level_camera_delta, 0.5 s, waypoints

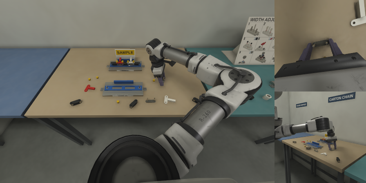R 160 492 482, 35 93 -11, -31 0 -95, 56. Camera 510, 0 78 62, 100 0 0

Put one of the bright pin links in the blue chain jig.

R500500500500501500456
